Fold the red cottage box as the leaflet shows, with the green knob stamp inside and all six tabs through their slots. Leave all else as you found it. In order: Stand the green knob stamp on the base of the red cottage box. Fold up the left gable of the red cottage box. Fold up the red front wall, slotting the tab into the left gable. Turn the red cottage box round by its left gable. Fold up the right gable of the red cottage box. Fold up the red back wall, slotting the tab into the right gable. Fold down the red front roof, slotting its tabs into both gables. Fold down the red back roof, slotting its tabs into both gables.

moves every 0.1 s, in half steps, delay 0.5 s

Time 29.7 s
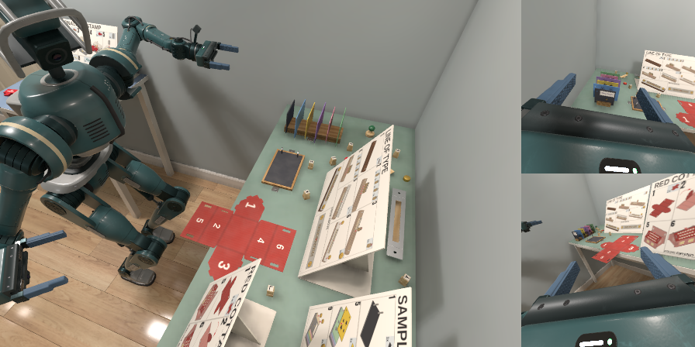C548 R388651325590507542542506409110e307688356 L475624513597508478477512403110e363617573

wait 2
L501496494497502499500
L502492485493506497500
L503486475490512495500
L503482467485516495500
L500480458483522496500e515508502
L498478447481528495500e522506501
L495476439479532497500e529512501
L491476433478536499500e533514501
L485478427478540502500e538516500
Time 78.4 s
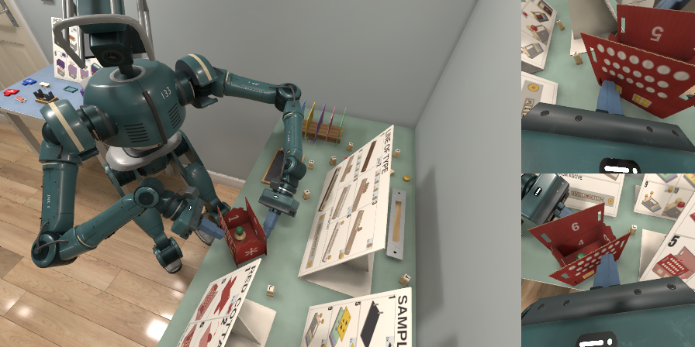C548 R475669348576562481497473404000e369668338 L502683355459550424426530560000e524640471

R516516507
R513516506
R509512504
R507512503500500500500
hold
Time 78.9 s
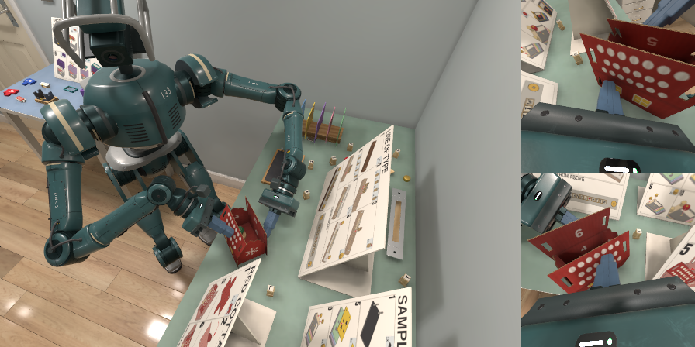C548 R481672351576562480497473404000e375669340 L502683355459550424425530560000e524640471

hold
R501508502
R498504501 L501496502
R496502498 L507486507
R493498497 L511472514503500498500
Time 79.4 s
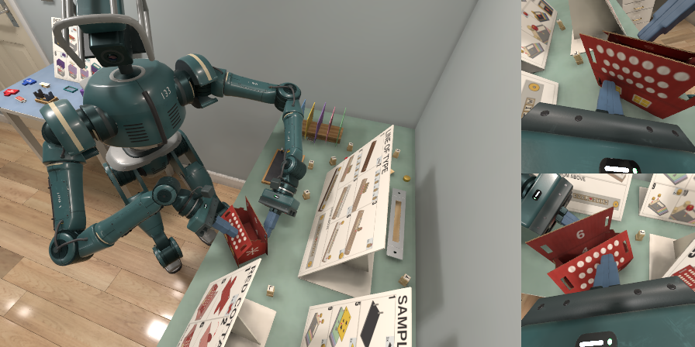C548 R483673352577561479496472404000e376670341 L502683355459550424425530559000e524640471

L507458519510498494500e508444509
L497446518515496493500
L490448514515496493500
L484460508512496493500
L478480499507498496500
L474496492
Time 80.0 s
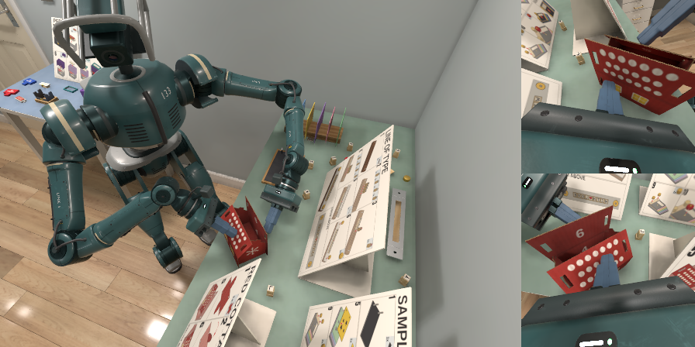C548 R482673351576562480497473404000e375670340 L504678358460553425426529560000e525634473

L474506488
L474508488
L477512489
R503502501 L480516491
R503504501 L484518493
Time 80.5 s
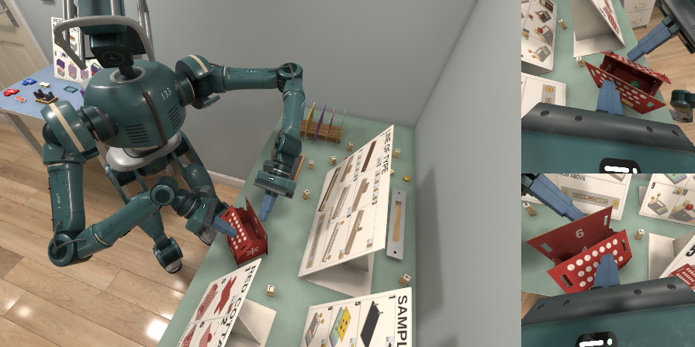C548 R482673351576562480497473404000e375670340 L499669359465561429425527561000e525622472

R503504501 L485518495
R503504501 L490514495
L491512496
L491512496
L492512495503502501500
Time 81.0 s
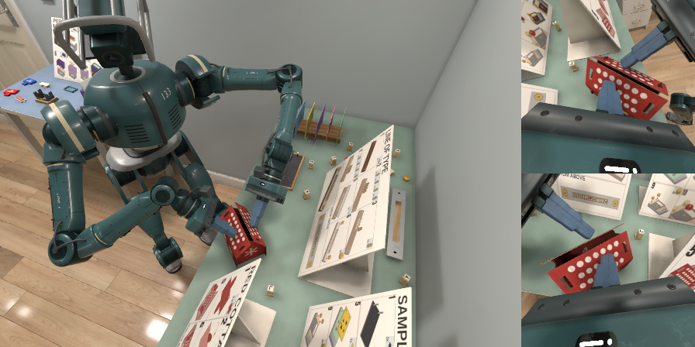C548 R482673351576562480497473404000e375670340 L493672357465561429425527561000e524622468

hold
hold
R497498499 L497506499
R492490498501500502513 L504498502503502501510
R478476499503500505500 L515486509503500498507
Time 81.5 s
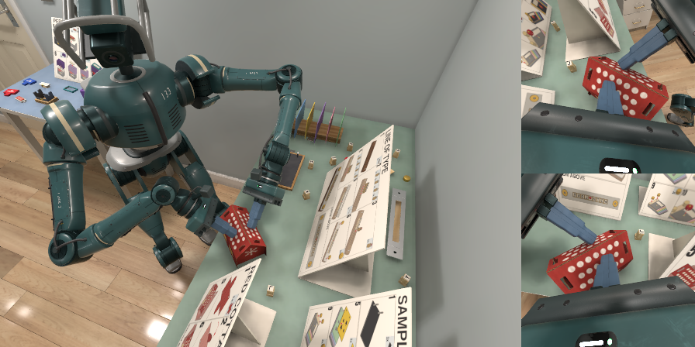C548 R482673351576562479496472404000e375670340 L493673356465561429425528560000e524622467

R466462502504500510531 L523472519505500497523
R459454506504500514500 L524458527509500495500
R460450511504500518533 L523452533515500493535
R458450512506500522500 L521450538518500491500e495452519
R458450512505500520523 L520450540520500490532e494450520
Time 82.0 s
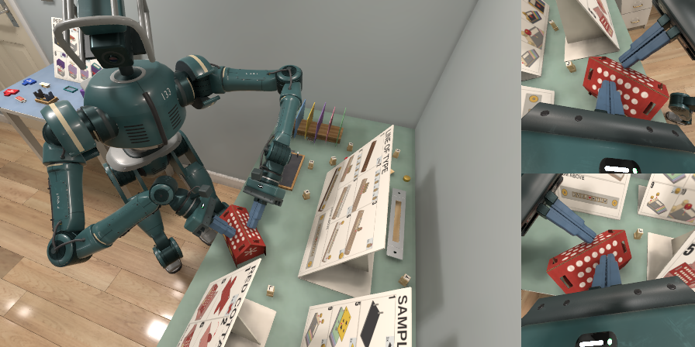C548 R480670351575563480497473404010e375669339 L494672357465562430426527561004e524621468

R466462509505500516500 L519454538518500491500e493460516
R478476506503500512500 L517460532515500493516
R492488503 L512476519509500495500
R498496501 L504490507505500497500
hold
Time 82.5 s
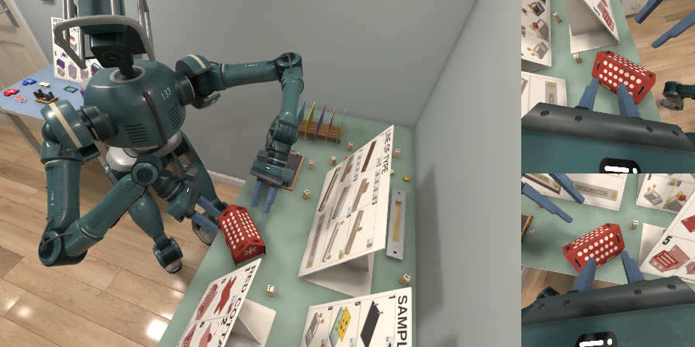C548 R468657353564575483501477403055e378658334 L500659366469573439427524565044e524611474

L500500500
hold
hold
hold
hold
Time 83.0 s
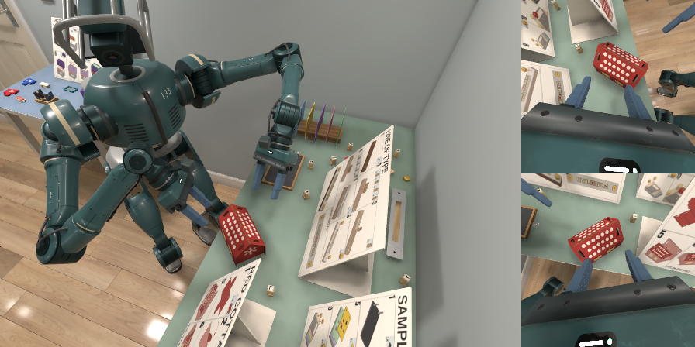C548 R465654354559579484503479402060e380655333 L502653371472579445428521566060e523607476

hold
hold
hold
hold
hold
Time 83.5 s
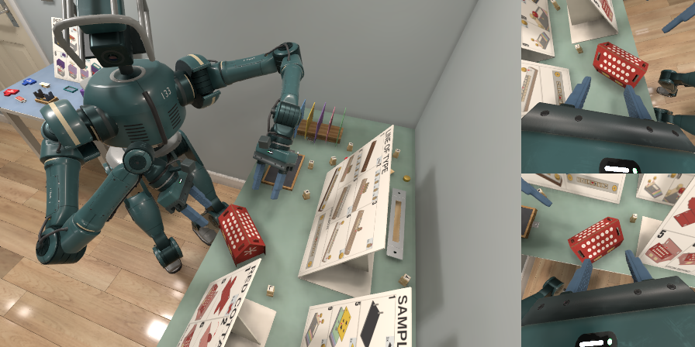C548 R465654354559579484502479402060e380655333 L502653371472579445428521566060e523607476

hold
hold
hold
hold
hold
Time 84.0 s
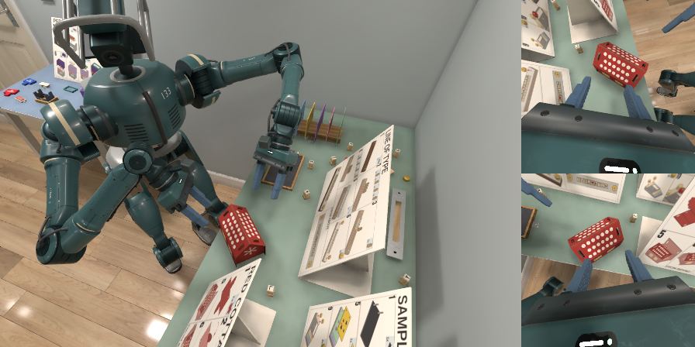C548 R465654354559579484502479402060e380655333 L502653371472579445428521566060e523607476

done
